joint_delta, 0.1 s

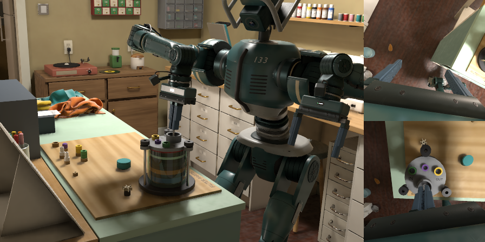R joints 110 16 -99 96 -80 83 -100, 448 -5 199, 14 0 -99, -1 -100 0, 3. L joints 130 97 -108 127 -91 92 -150, 359 407 220, 34 0 -94, -1 -100 0, 110. Torso joints 354. Base. Camera 1332 928 575, -67 -69 -27, -72 70 2

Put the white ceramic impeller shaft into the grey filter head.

R491500493504490492504497
